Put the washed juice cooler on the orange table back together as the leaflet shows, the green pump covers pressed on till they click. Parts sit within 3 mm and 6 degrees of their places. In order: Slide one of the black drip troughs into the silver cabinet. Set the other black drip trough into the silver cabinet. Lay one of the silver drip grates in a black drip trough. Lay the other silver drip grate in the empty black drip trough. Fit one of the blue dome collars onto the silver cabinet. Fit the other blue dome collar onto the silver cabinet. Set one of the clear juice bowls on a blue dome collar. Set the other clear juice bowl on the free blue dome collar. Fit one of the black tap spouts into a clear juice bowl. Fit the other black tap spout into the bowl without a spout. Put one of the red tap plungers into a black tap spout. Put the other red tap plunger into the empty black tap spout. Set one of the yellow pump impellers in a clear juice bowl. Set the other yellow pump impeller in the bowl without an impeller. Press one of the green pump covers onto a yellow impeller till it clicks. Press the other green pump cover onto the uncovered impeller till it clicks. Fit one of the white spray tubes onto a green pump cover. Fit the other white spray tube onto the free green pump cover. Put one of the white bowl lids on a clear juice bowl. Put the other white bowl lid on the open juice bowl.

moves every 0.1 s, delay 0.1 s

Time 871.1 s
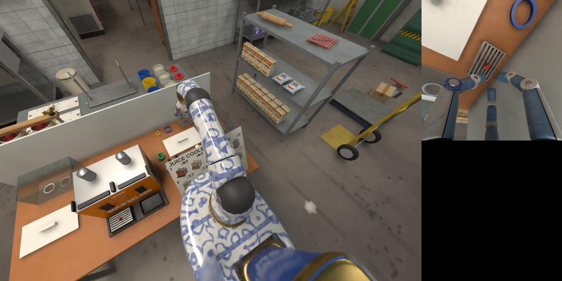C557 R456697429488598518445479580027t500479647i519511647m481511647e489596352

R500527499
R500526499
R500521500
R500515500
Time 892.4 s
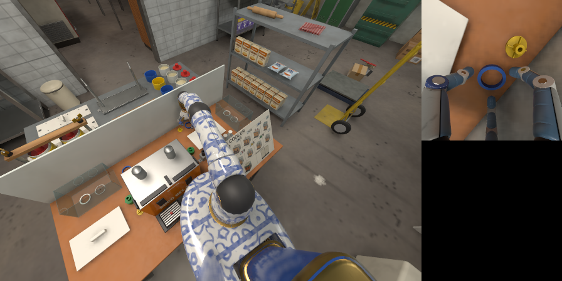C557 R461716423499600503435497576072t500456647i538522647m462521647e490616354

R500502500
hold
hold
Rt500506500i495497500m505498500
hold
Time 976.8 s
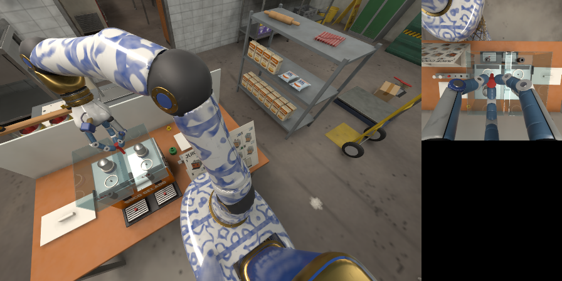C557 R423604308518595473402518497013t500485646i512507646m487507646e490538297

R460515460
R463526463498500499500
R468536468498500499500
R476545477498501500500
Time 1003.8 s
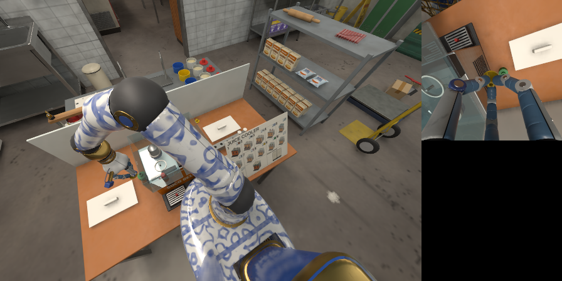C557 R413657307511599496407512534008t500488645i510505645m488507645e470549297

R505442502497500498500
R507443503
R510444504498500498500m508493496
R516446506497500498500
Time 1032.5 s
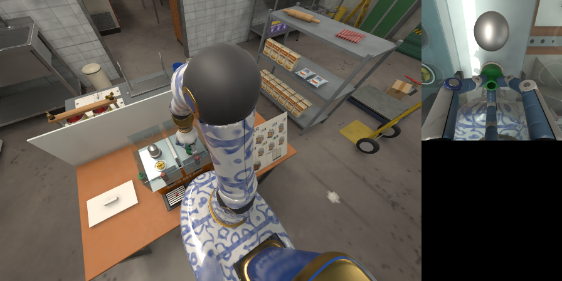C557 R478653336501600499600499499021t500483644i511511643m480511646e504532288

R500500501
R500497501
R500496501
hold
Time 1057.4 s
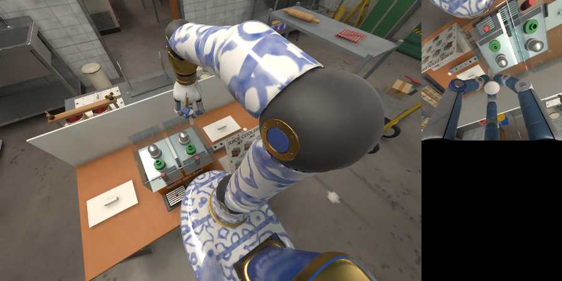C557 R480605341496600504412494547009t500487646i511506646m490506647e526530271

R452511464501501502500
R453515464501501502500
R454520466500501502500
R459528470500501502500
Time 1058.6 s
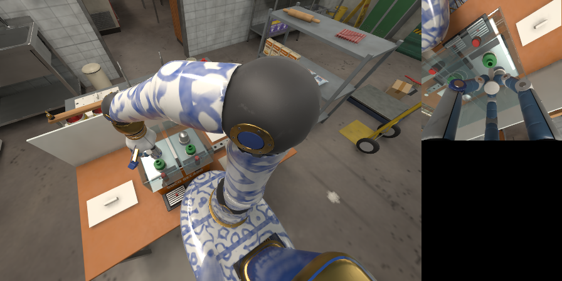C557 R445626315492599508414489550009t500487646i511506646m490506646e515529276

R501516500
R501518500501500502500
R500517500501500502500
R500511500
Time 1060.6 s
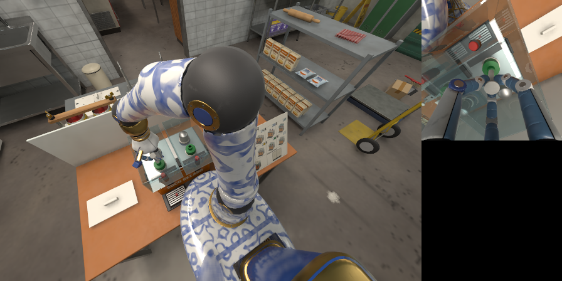C557 R444639317498600497414500551009t500487646i511506646m490506646e504531284

R500501500
hold
hold
Rt500506497i493495496m508496496
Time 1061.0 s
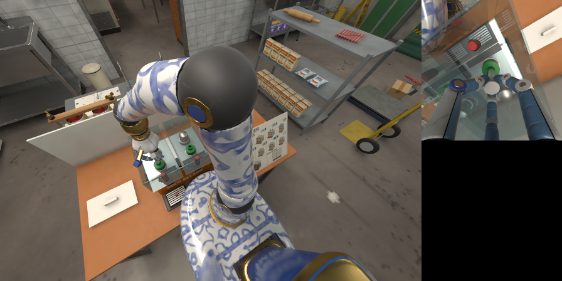C557 R444640317498600495414501551009t500487646i511506646m490506646e503532285

Rt500502499i498498499m503498499
Rt500499500i501500500m499500500
Rt500499500i501501500m499501500
Rt500498500i501501500m498501500
Rt500498500i502501500
Rt500494500i505503500m494503500
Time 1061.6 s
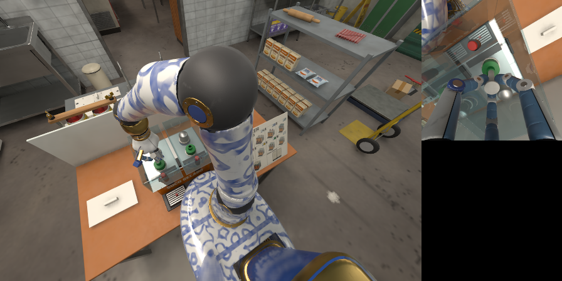C557 R444640317498600495414501551013t500484646i513507646m488507647e503532285

Rt500492500i507504500m492505500
Ri506504500
hold
hold
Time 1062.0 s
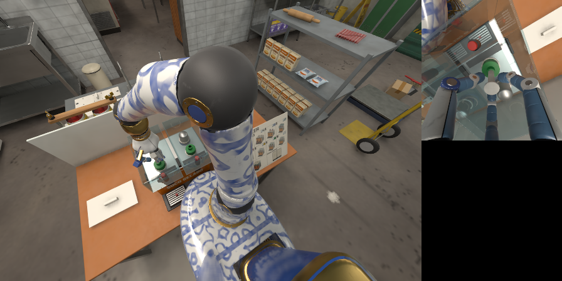C557 R444640317498600495414501551029t500477646i519511646m481512647e503532285

hold
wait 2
R500488500
R500476500
R501470500
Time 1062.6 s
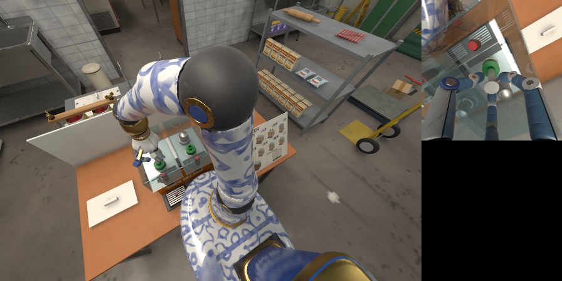C557 R444638317498600495414501551031t500476646i520512646m480512647e504531284

R503468502
R518471513499501499500
R534478525
R543486531499502499500
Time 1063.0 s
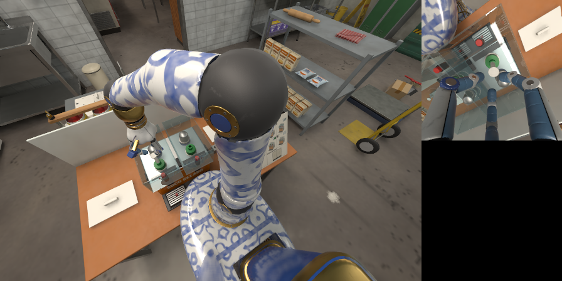C557 R448625320498600495414501552031t500476646i520512646m480512647e511530280

R546492533
R547496534500502499500
R548499534
R548500534500501499500
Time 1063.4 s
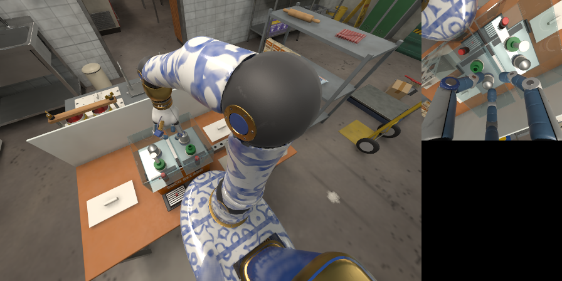C557 R467620333498600494416501554031t500476646i520512646m480512647e517529278

R547502534500502499500
R547506534
R547510534500502498500
R546514533
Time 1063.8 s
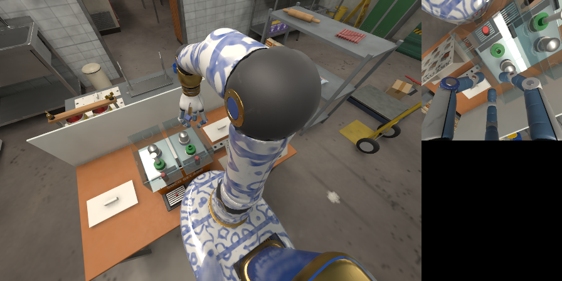C557 R487621348497600493417502555031t500476646i520512646m480512647e517530281

R546519532500502499500
R545523532
R543527531500502499500e489509534
R541530529e489512537
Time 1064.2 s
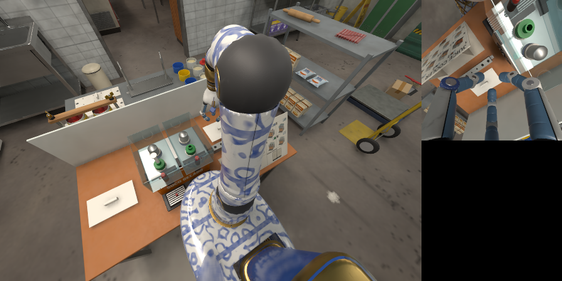C557 R507628361498600492418503558031t500476646i520512646m480512647e514532293

R540533528501502498500
R540535527
R538537526501502499500
R536539525
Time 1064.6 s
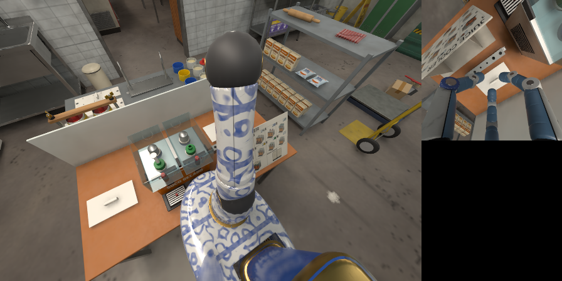C557 R524642373498600491420504560031t500476646i520512646m480512647e511538310

R535541524500502499500
R533543523
R533544523501502499500
R532545522
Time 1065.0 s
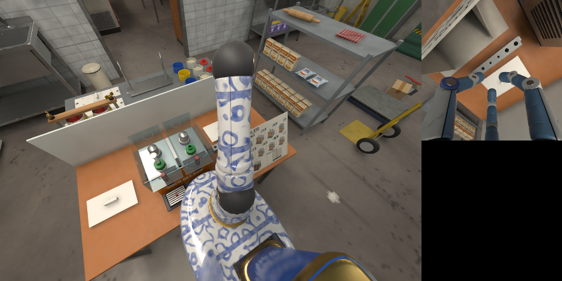C557 R539659384498600490422505562031t500476646i520512646m480512647e514550329

R530545521501501500500
R530545519501502500500
R527542518501502499500
R521532514501501499500
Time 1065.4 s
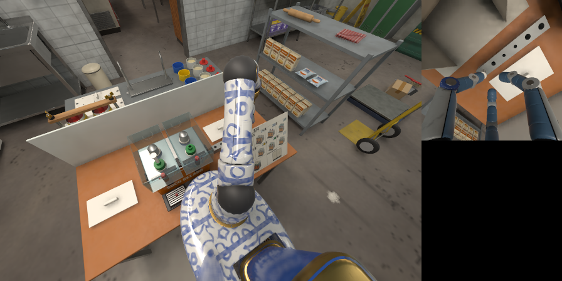C557 R553679393498599490423505564031t500476646i520512646m480512647e523565344

R514522509
R507512504
hold
hold
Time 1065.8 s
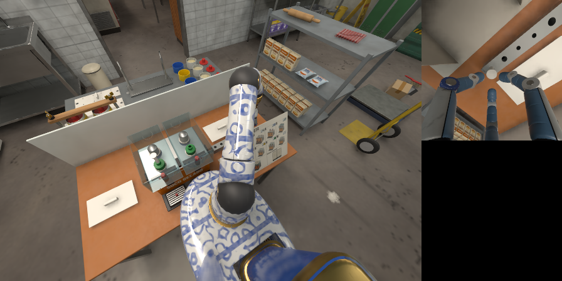C557 R559689397499599490424505564031t500476646i520512646m480512647e528575349

hold
R500510500
R500521500
R500525500
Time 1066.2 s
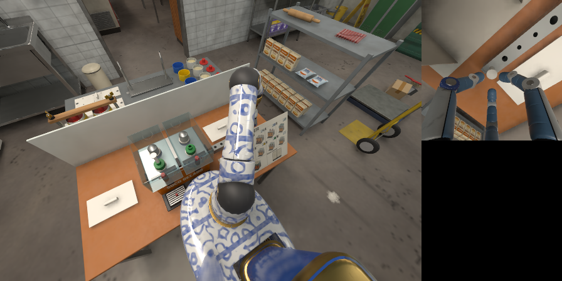C557 R559691397499600491424505564031t500476646i520512646m480512647e528576350

R500524500
R500519500e499514506
R500514500
R499507500
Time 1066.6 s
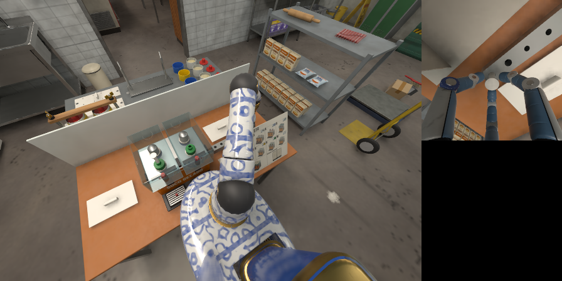C557 R559701397499600490424505564031t500476646i520512646m480512647e529583352

hold
hold
R500500500t500502500i498499500m503498499
Rt500504500i496498500m505497499
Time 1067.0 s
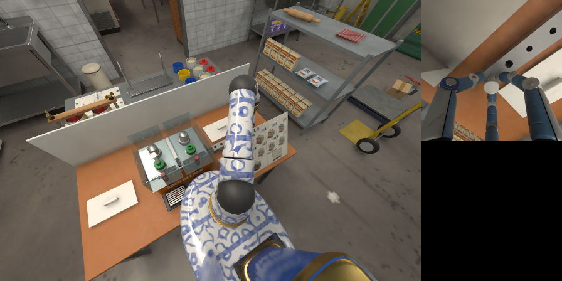C557 R559702397499600491424505564031t500476646i520512646m480512647e529584353

Ri496498500m505497500
Rt500504500i496497500m504497500
Rt500504500i496497500m504497500
Rt500504500i496497500m504497500
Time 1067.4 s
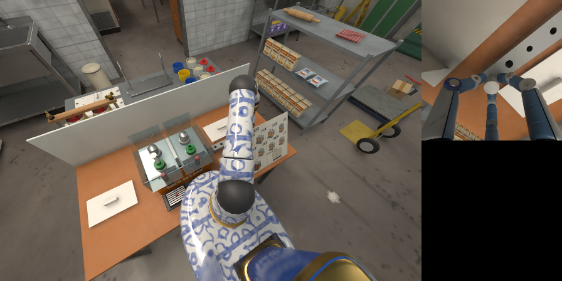C557 R559703397499600491424505564020t500481646i516509647m485509647e529584353

Rt500504500i496498500m504498500
Rt500504500i496498500m504498500
Rt500504500i496498500m504497500
Rt500501500i498499499m502499499
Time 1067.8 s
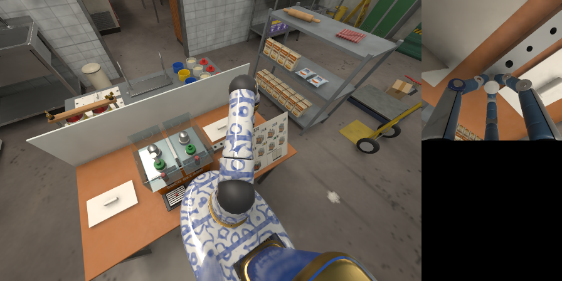C557 R559703397499600491424505564012t500485646i512507647m489507647e529584353

Rt500503498i494496496m506496496
Rt500506496i490494493m510494493
R500498500t500508496i489494494m511494494
R500488500
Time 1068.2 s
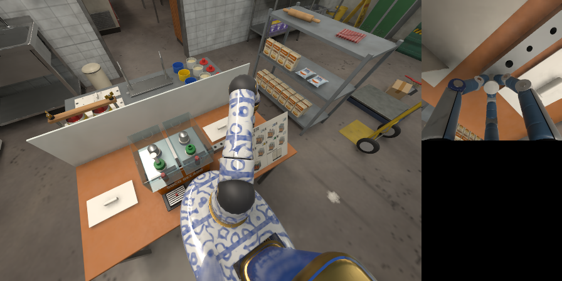C557 R559702397499600491424505564009t500486646i511506646m490505646e529584353

R500477500i490495495
R500471499
R499468498
R494460495
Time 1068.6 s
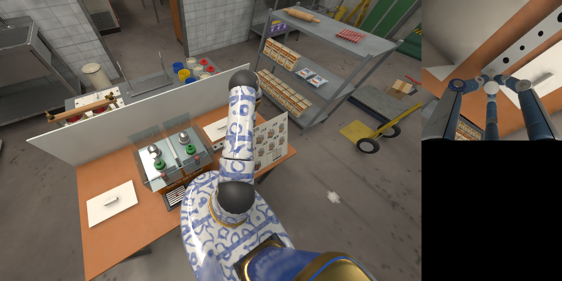C557 R559692397499600491424505564009t500486646i511506646m490506646e528578351

R487453491499499499500
R482449488498498499500
R479447486
R478447485498499500500e480467473
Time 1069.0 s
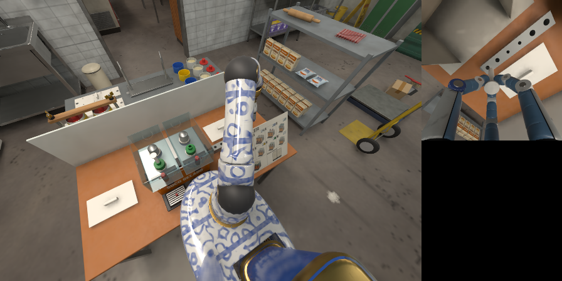C557 R553672393500600490423506563009t500487646i511507646m490506646e523564342

R478447484497498499500
R477448484497498499500
R477448483497498499500i491493495
R476448482
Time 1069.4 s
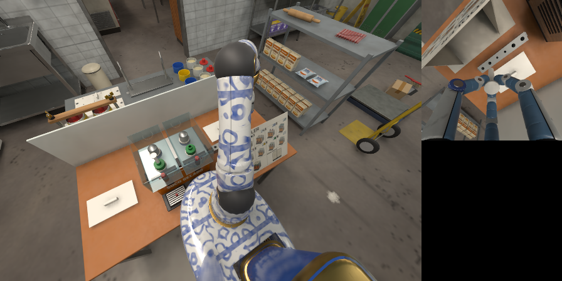C557 R543649386502599489421508561009t500487646i511507646m490506646e515549329

R474449482497498499500
R472451480497498499500
R470453479497498499500
R468456477
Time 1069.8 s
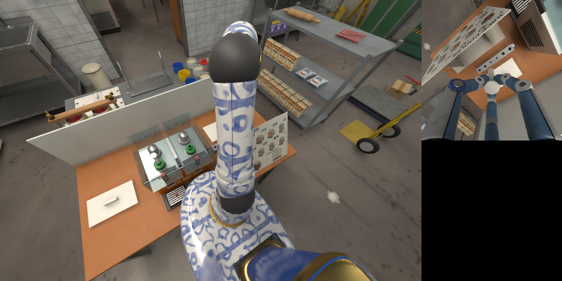C557 R532627378504599487420511559009t500486646i511506646m490506646e512539313

R465459476497498500500
R462463473497498500500
R459468471497498499500
R456476468497498499500
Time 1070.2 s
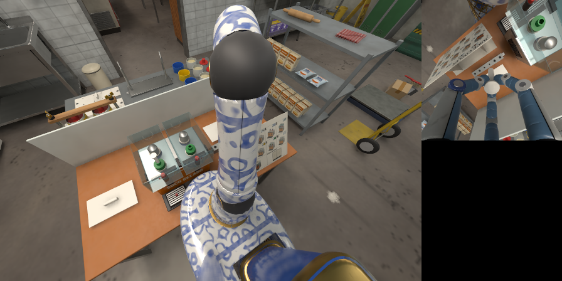C557 R516609367505599484418513556009t500486646i511506646m490506646e512533298

R453485466497498500500
R452494465497498500500
R452503465
R453513467498498500500
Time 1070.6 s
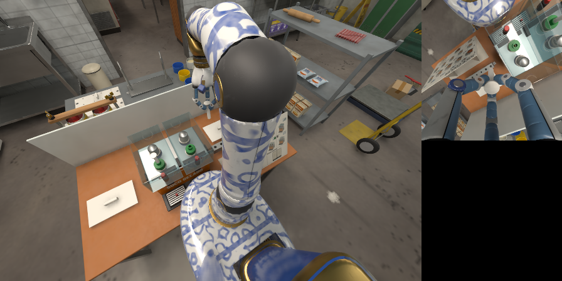C557 R496604352507598482417516553009t500486646i511506646m490506646e514530287

R456523469497498500500
R464534475497498500500
R474542482497498500500
R486537489
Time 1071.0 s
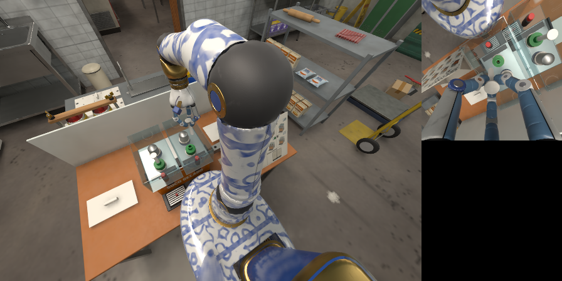C557 R479616340509597479416519550009t500486646i511506646m490506646e512530285

R495528496
R499515499500499500500
hold
hold
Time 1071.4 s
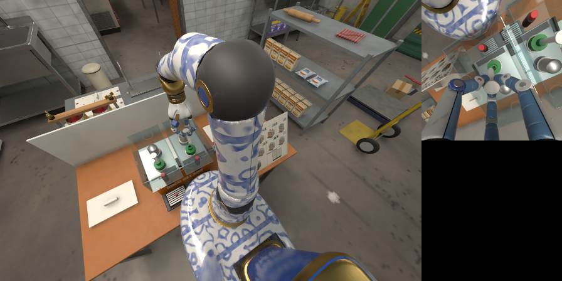C557 R477626338510597478415520549009t500486646i511506646m490506646e508531288

hold
R500508500500501502500
R499515500500501503500
R499517500500500502500i490494494
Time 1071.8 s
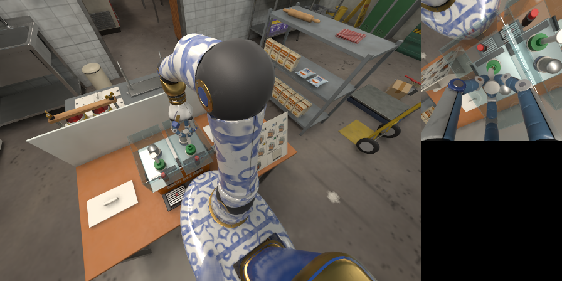C557 R477629338508597478415518549009t500486646i511506646m490506646e508531288

R500517501501500502500
R500511500
R500505500
R500503500
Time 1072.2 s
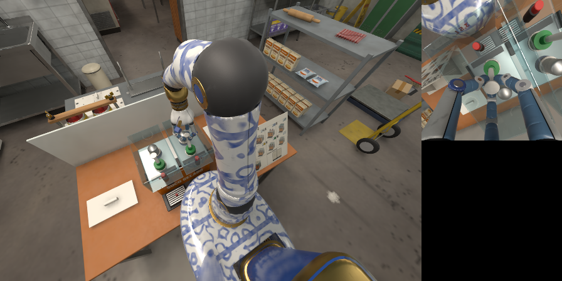C557 R476635338506598479415516550009t500486646i511506646m490506646e507532290

R500502500
R500501501
R499500502
R499500502
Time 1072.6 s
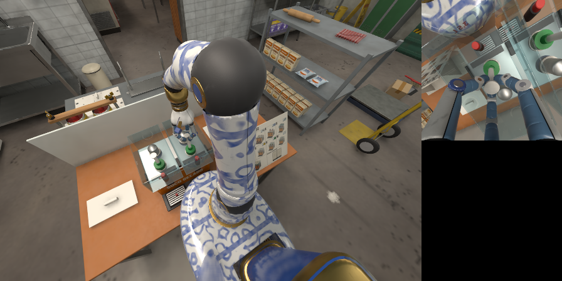C557 R476635338506598479415516550009t500486646i511506646m490506646e507532291

R499500501
R501501499503500502500
R502501496506500504500
R503501495507500504500
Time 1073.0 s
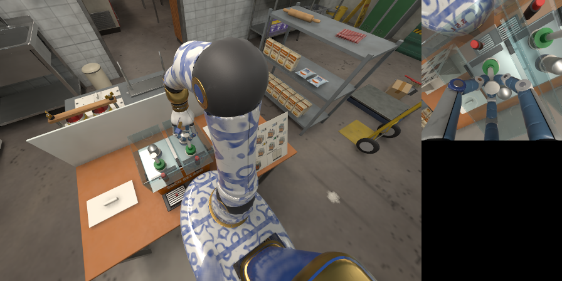C557 R476636338504598482414513550009t500486646i511506646m490506646e507532290

R503501495506500504500
R502504496505500503500
R502506497504500502500
R502507498503500502500
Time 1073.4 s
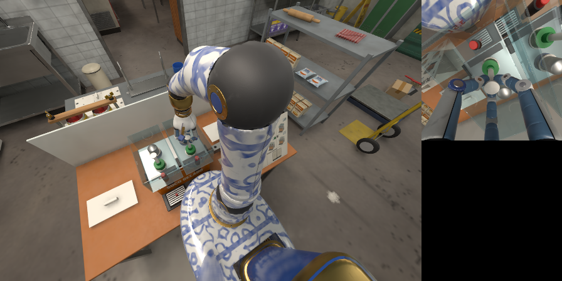C557 R477637337499600490414504551009t500486646i511506646m490506646e512530284

R501506498503500502500
R501503499
hold
hold
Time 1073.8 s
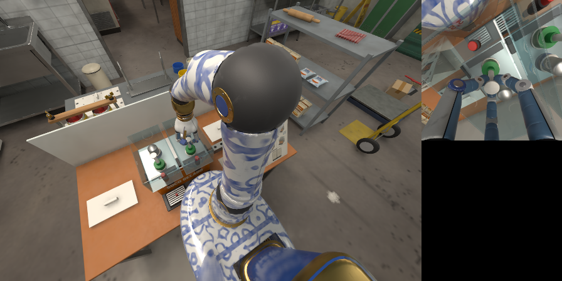C557 R478639336497600494414501551009t500486646i511506646m490506646e514530283

R500500500t500505497i493496496m507496495
Rt500502499i497499499m503499499
Rt500499500i501500500m499500500
Rt500499500i501500500m499501500
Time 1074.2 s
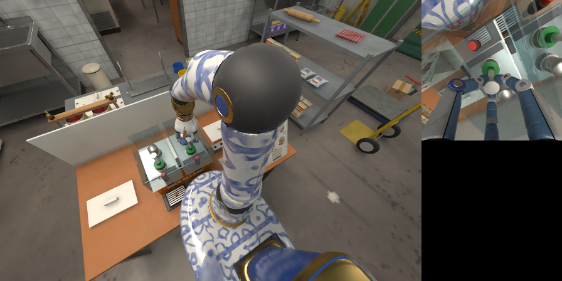C557 R478640336497600494414501551010t500486646i512507646m489506646e514530283

Rt500498500i502501500m499501500
Rt500498500m498501500
Rt500494500i505503500m494503500
Rt500493500i507504500m491505500
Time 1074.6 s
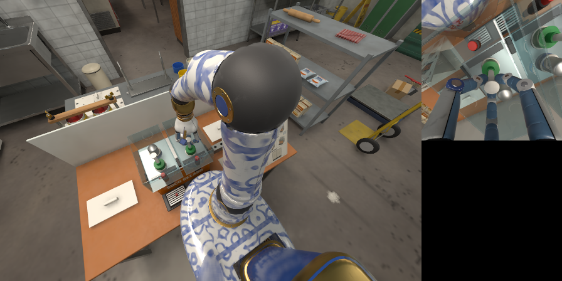C557 R478640336497600494414501551015t500483646i514507646m488507647e514530283

Ri506504500
hold
hold
Rt500499501
hold
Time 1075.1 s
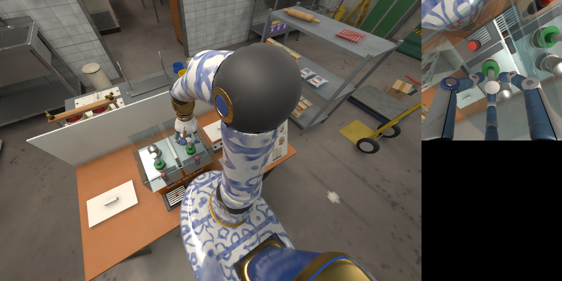C557 R478640336497600494414501551031t500476646i520512646m479512647e514530283

hold
R500489500t500495500i505503500m496503500
R500477500
R500470500
R501468503500499500500
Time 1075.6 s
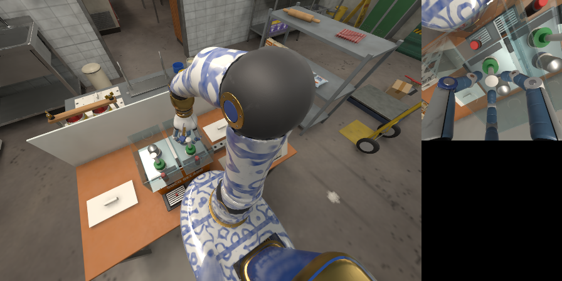C557 R478633336497600494414500551040t500472647i524514646m476514647e516530281

R510471518500496499500
R519476534500494499500
R524485545501493500500
R527493548501493500500
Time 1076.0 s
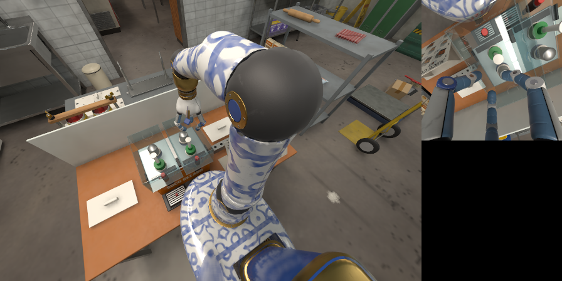C557 R483621346497600494411500545042t500471647i525515647m475515647e517530280

R528500549501494499500
R528506550501494499500
R527515548502493499500
R526524545502493499500
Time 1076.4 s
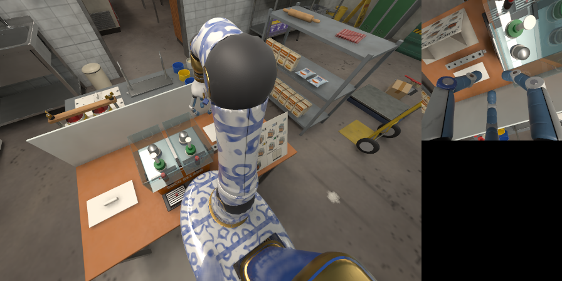C557 R495622367498600494407500536042t500471647i525515647m475515647e510532293

R524531542502493500500e486516540
R522537539502493500500
R520541535502494499500
R519543532502494499500
